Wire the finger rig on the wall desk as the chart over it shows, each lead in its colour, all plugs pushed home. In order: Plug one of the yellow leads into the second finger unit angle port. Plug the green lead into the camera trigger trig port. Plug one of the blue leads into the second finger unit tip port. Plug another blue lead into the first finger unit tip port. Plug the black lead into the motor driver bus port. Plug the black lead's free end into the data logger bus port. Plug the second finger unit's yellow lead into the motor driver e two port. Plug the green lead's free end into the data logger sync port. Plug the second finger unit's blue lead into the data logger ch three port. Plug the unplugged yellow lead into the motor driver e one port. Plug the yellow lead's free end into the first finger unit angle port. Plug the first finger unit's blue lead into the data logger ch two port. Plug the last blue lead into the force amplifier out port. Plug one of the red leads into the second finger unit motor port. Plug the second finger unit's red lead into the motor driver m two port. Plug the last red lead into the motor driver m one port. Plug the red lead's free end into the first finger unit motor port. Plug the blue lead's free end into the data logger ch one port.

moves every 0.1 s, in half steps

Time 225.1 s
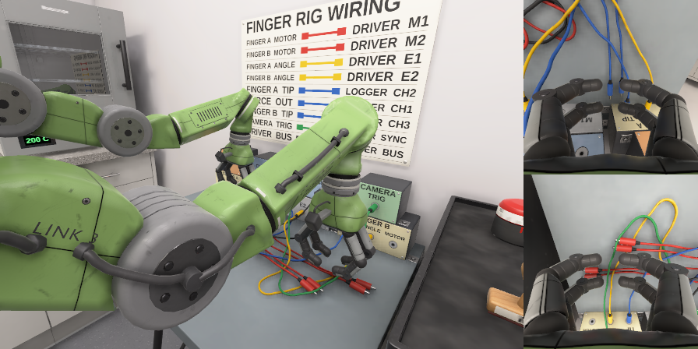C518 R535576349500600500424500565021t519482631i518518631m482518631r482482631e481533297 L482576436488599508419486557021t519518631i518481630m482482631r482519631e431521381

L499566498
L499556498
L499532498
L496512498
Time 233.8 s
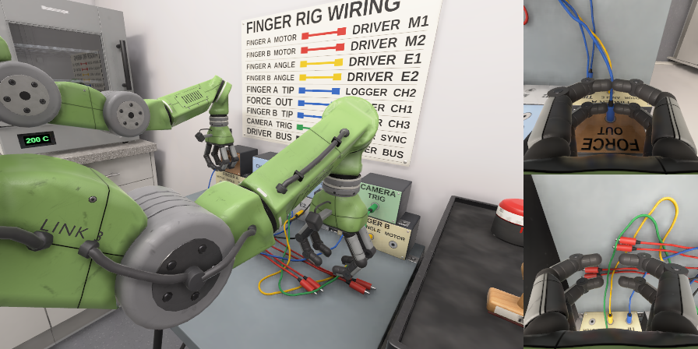C518 R535576349500600500424500565021t519482631i518518631m482518631r482482631e481533298 L468566457500600500424500565000t519508630i518494630m482489629r482511629e423514395

Lt500509500i500489500m500494501r500505501
Lt500510500i500487500m500492501r500507501
Lt500510501i500487501m500492501r500507501
Lt500504501i500494501m500496501
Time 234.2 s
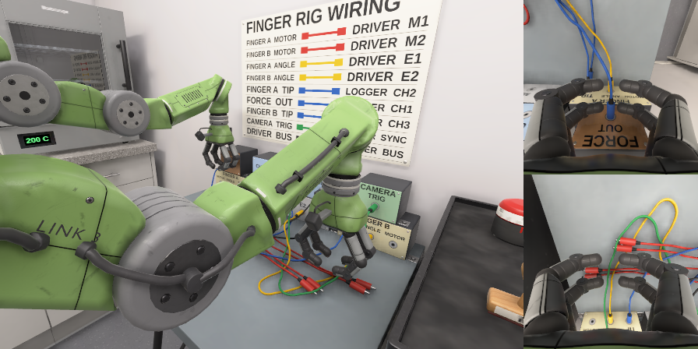C518 R535576349500600500424500565021t519482631i518518631m482518631r482482631e481533297 L468565457500600500424500565021t518519630i518482630m482482630r482518630e424514395

Lr500501500
Lt500499500i500501500
Lt500499500r500499500
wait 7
R504472499500510500500 L494478492
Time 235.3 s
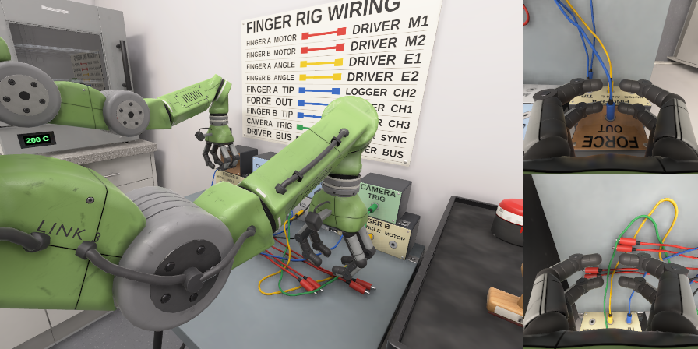C518 R535576349500600500424500565021t519482631i518518631m482518631r482482631e481533297 L468565457500600500424500565020t518518631i518482630m482481631r482518630e423514395

R514448501500526500500 L487460488
R535440504500560500500 L465458477
R553452507500590500500 L440472467
R563482509500602500500 L413488456
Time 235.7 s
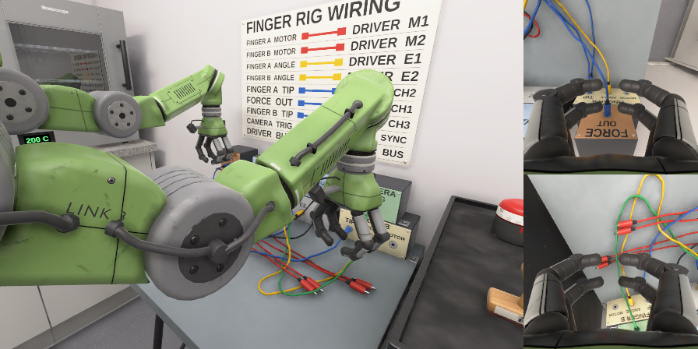C518 R540567350500600500446500584021t519482631i518518631m482518631r482482631e487529302 L464559454501600501424500565020t518518631i518482630m482481631r482518630e419515391

R560516512500594500500 L395502448
R541550508500564500500 L387524444
R520570502502532499500 L391544446497502503500
R503574497 L398560451
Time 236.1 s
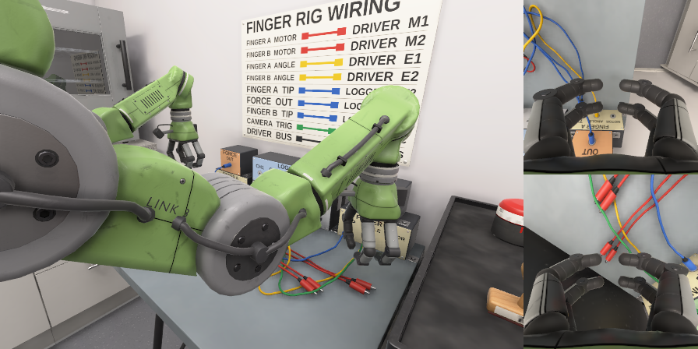C518 R551575352499600500501500600021t519482631i518518631m482518631r482482631e493533305 L441562443501600501424500565020t518518631i518482630m482481631r482518630e405523377

R499562498 L409564454
R497538500 L436562468
R497514500 L464554483
L488532495
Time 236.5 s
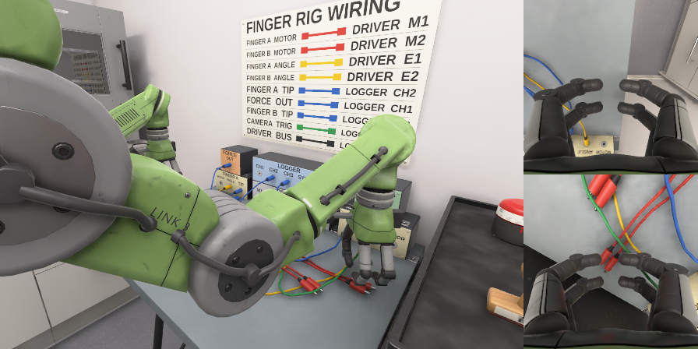C518 R551583352500600500501500600021t519482631i518518631m482518631r482482631e492537304 L428573436501600500424500565020t518518631i518482630m482481631r482518630e397531368

L497512497
hold
hold
R497506497499500514500e524502513 L497498497e501510504
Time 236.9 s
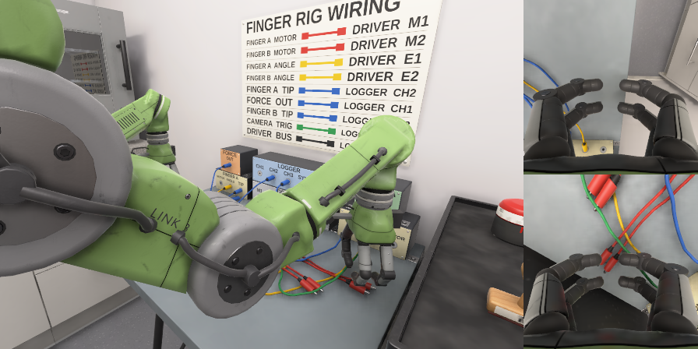C518 R551583352500600501501499600021t519482631i518518631m482518631r482482631e492537304 L427576436500600500424500565020t518518631i518482630m482481631r482518630e397531367

R499514498498500528500 Le501510504
R502520499499500535500
R503518500500500534500
R500520497501500523500
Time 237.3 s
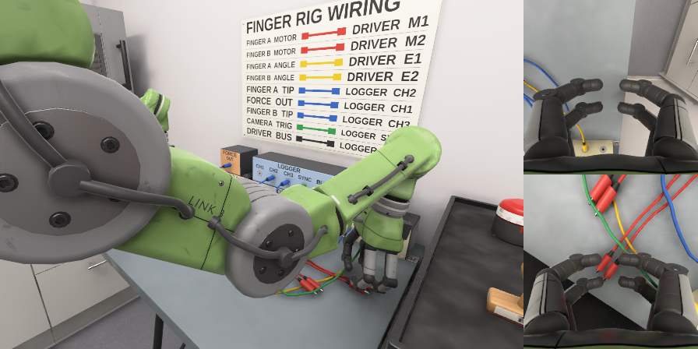C518 R550587352478598499501501600021t519482631i518518631m482518631r482482631e501534308 L427576436500600500424500565020t518518631i518482630m482481631r482518630e397533367

R497516497502500512500
R496510498501498502500
R498504501500496500500
R504500505500492500500
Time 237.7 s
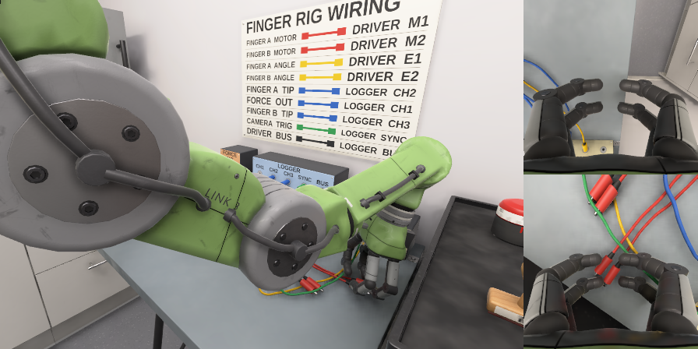C518 R550590352473596499499501600021t519482631i518518631m482518631r482482631e503533309 L427576436500600500424500565020t518518631i518482630m482481631r482518630e397533367

R508500509500486500500
R508500512502482499500
R506498513502478499500
R503498513500476500500
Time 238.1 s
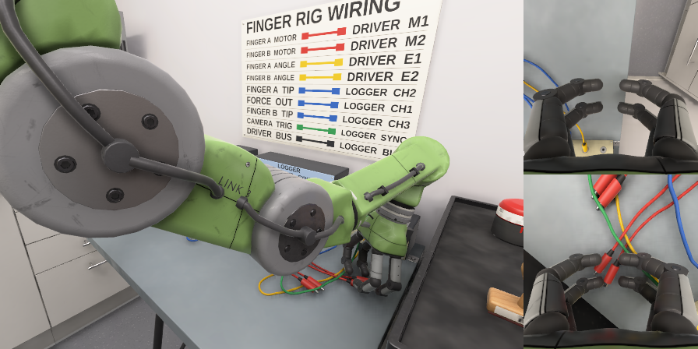C518 R552590354473596496487500599021t519482631i518518631m482518631r482482631e506531311 L427576436500600500424500565020t518518631i518482630m482481631r482518630e397533367

R502496514500476500500
hold
R500498503
hold
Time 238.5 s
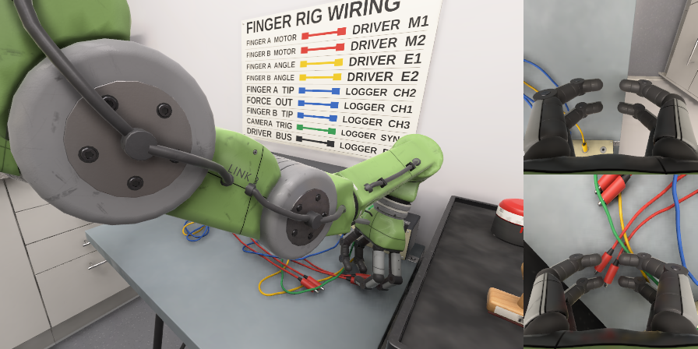C518 R552590356474596493477500597021t519482631i518518631m482518631r482482631e507529314 L427576436500600500424500565020t518518631i518482630m482481631r482518630e397533367

hold
hold
hold
hold
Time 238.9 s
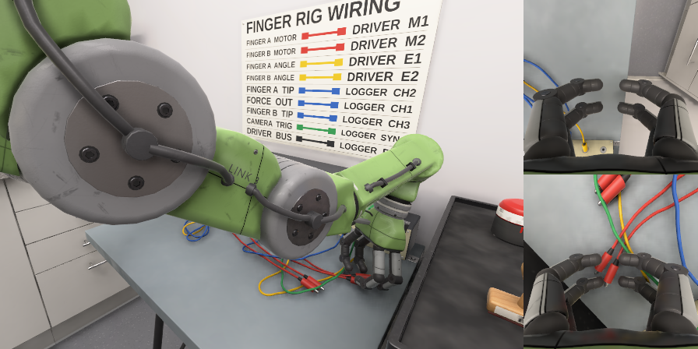C518 R552590357474596494477500597021t519482631i518518631m482518631r482482631e507529314 L427576436500600500424500565020t518518631i518482630m482481631r482518630e397533367

R497496500498498504500
R498496504498498510500
R503496513499500511500
R504498517499504508500
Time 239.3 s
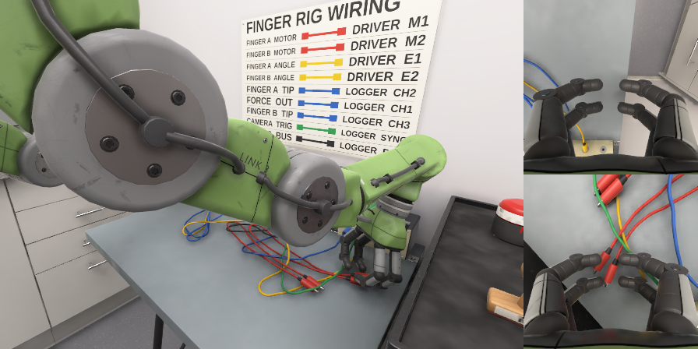C518 R552589358469595492476500597021t519482631i518518631m482518631r482482631e510525316 L427576436500600500424500565020t518518631i518482630m482481631r482518630e397533367

R499500508498506504500
R490500495
R489500491
R492500494502502499500
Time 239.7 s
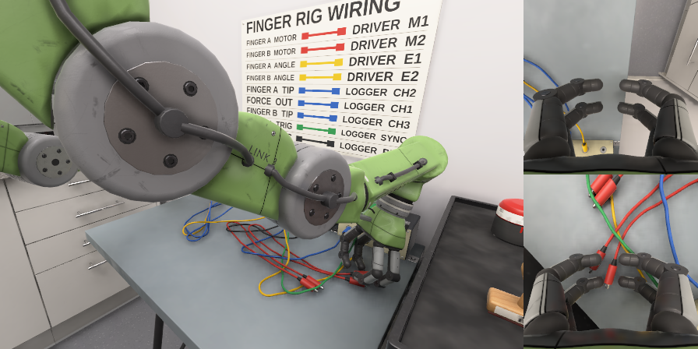C518 R552590359467594492479500598021t519482631i518518631m482518631r482482631e511525317 L427576436500600500424500565020t518518631i518482630m482481631r482518630e397533367

hold
R497500497
hold
Rt500502500i500497500m500497500r500503500
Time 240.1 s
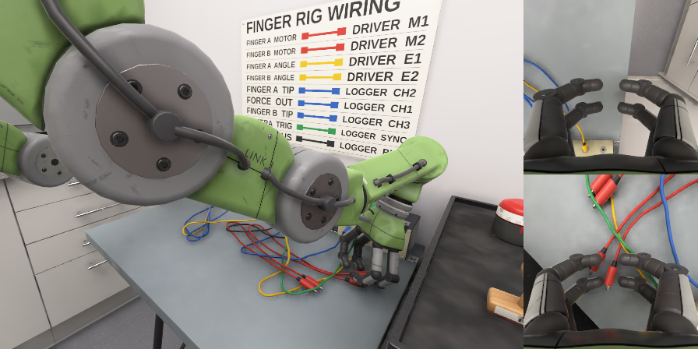C518 R551590358467594493480500598020t519482631i518518631m482518631r482482631e510525316 L427576436500600500424500565020t518518631i518482630m482481631r482518630e397533367

Rt500504500i500495500m500495500r500505500
Rt500504500i500495500m500495500r500505500
Rt500504500i500495500m500495500r500505500
Rt500503500i500495500m500495500r500505500
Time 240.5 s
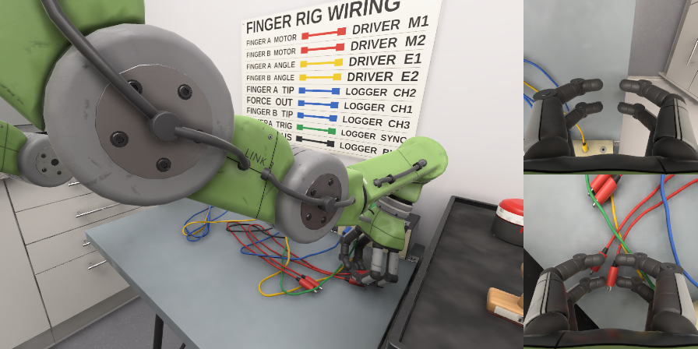C518 R551590358467594493480500598011t519486630i518513631m482514631r482486631e510525316 L427576436500600500424500565020t518518631i518482630m482481631r482518630e397533367

Rt500503500i500495500m500501500r500499500
Rt500503500i500495500m500501500r500499500
Rt500504500i500495499
Rt500504500i500495500
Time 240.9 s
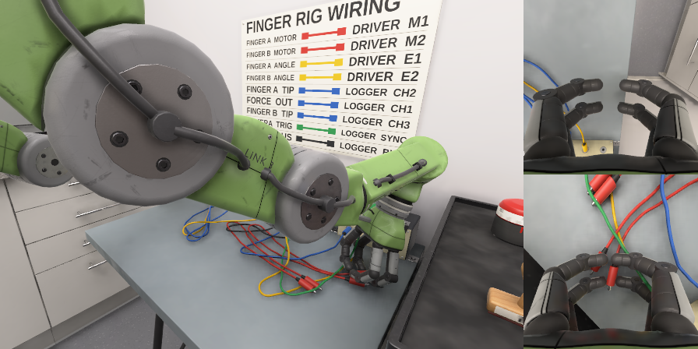C518 R551590358467594493480500598003t519489630i518508631m482514631r482486631e510525316 L427576436500600500424500565020t518518631i518482630m482481631r482518630e397533367

Rt500504500i500495500
Rt500504500i500495500
Rt500504500i500494500
Rt500505500
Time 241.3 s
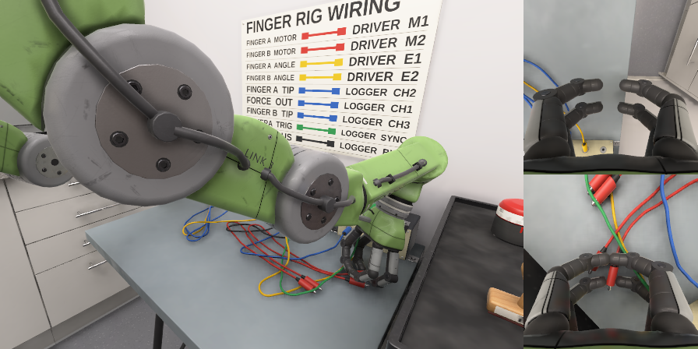C518 R551590358467594493480500598000t519493632i518505632m482514631r482486631e510525316 L427576436500600500424500565020t518518631i518482630m482481631r482518630e397533367

Rt500505499i500495498
Rt500506498
Rt500503496i500493495m500497498r500503498
Rt500509493i500484489m500488494r500512494
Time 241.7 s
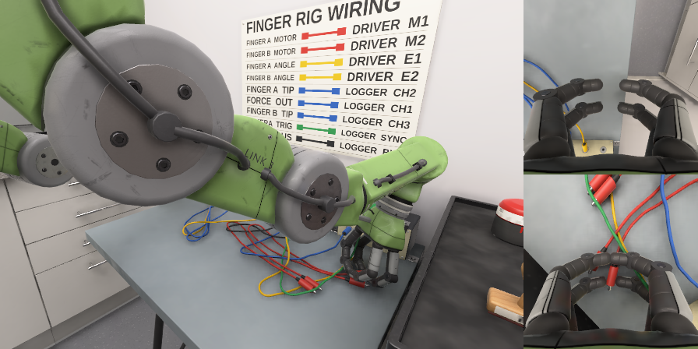C518 R551590358467594493480500598000t519494633i518506633m482514631r482486631e510525316 L427576436500600500424500565020t518518631i518482630m482481631r482518630e397533367

Rt500515488i500475481m500479487r500521487
Rt499519484i500471474m500474481r500526481
Rr500524482
Rr500523484
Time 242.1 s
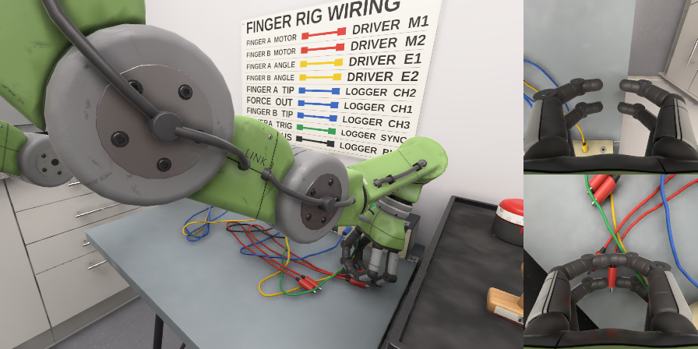C518 R551590358467594493480500598000t518495631i518504632m482512630r482490628e510526316 L427576436500600500424500565020t518518631i518482630m482481631r482518630e397533367

Rt501518485
R504496499500494497500
R517494501502480490500
R529494504504468486500i500472476m500475482
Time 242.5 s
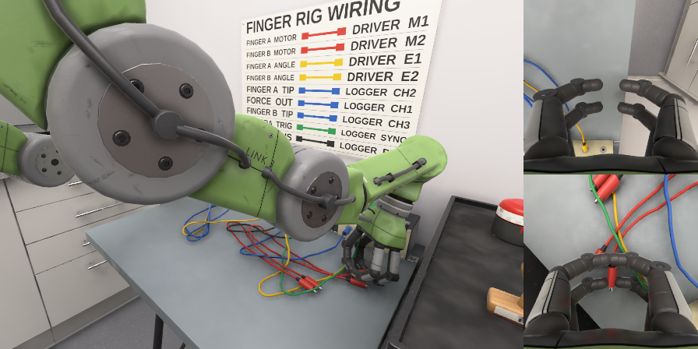C518 R553590358470595492474500597000t519495631i518504631m482512630r482489628e510525317 L427576436500600500424500565020t518518631i518482630m482481631r482518630e397533367

R535498507507460484500
R536502509507456484500
R532504510507458486500
R525502510505468490500t499516487i500474478m500477484r500521486
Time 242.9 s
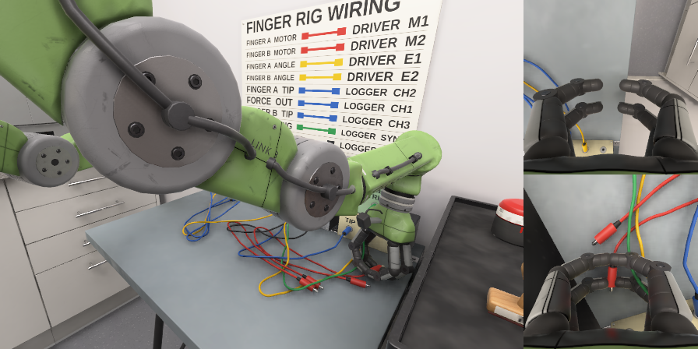C518 R561590360482598489448500585000t519495631i518504631m482512630r482490628e511523319 L427576436500600500424500565020t518518631i518482630m482481631r482518630e397533367

R511502504503484495500t499506493i500487488m500486491r500512493
Rt499493498i500506497m500500499r500499500
Rt500488500i500514499m500506501r500493502
Rm500507501r500492503
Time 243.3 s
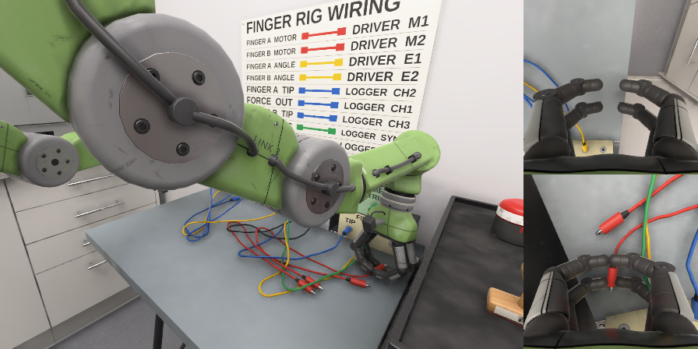C518 R563591361485598489442500581000t518491629i518505629m482513630r482488629e511523319 L427576436500600500424500565020t518518631i518482630m482481631r482518630e397533367

Rm500506501r500492502
Rm500505501r500497501
Rt500499500m500503500
hold
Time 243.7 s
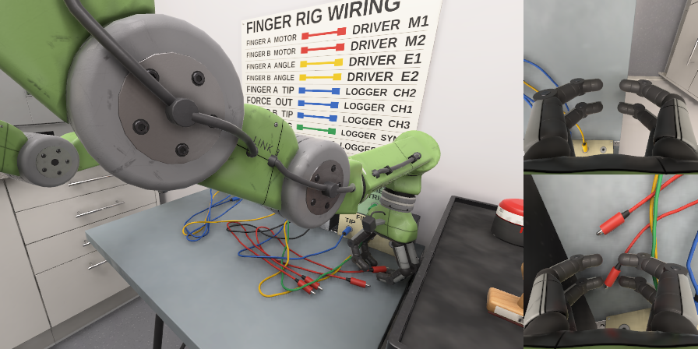C518 R563591361485598489442500581019t518482631i518518630m482519631r482481631e511523319 L427576436500600500424500565020t518518631i518482630m482481631r482518630e397533367

Rr500501500
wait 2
Rm500501500
R497498500m500500501
hold
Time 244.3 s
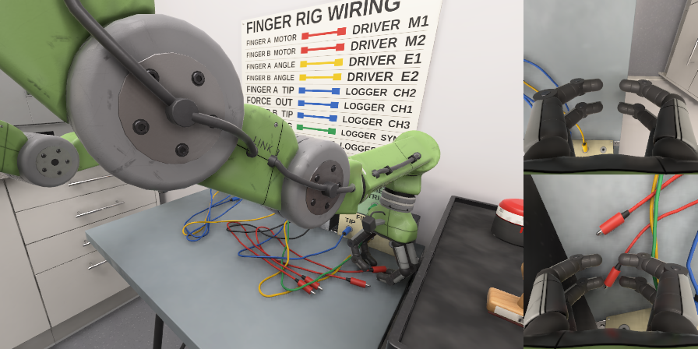C518 R563591361485598489442500581020t518482630i518518630m482519631r482482631e511523319 L427576436500600500424500565020t518518631i518482630m482481631r482518630e397533367

Rm500499500
R497498500
hold
hold
hold
